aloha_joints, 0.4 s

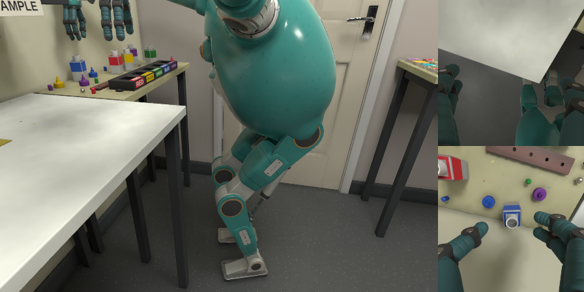R joints 126 59 -80 68 -78 98 128, 623 -220 970, 1 -1 -100, 1 100 -1, 59, tips 0 -39 145, 12 37 146, -12 38 146. L joints 140 94 -79 129 -57 98 -22, 357 240 1015, 0 0 -100, 0 -100 0, 126, tips 0 75 145, 12 -74 147, -12 -74 147. Torso joints 364. Base. Camera 210 879 1056, -9 -88 -46, -100 10 1
[2.452, 1.641, -1.380, 2.254, -0.996, 1.706, -0.387, 1.00, 0.000, 0.075, 0.145, 0.012, -0.074, 0.147, -0.012, -0.074, 0.147, 2.203, 1.038, -1.396, 1.192, -1.355, 1.715, 2.236, 0.47, 0.000, -0.039, 0.145, 0.012, 0.037, 0.146, -0.012, 0.038, 0.146, 0.364, 0.000, 0.000, 0.000]

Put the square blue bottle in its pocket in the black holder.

[2.451, 1.640, -1.380, 2.253, -0.996, 1.706, -0.387, 1.00, 0.000, 0.075, 0.145, 0.012, -0.074, 0.147, -0.012, -0.074, 0.147, 2.194, 1.030, -1.400, 1.179, -1.361, 1.709, 2.230, 0.47, 0.000, -0.039, 0.145, 0.012, 0.038, 0.146, -0.012, 0.038, 0.146, 0.364, 0.000, 0.000, 0.000]
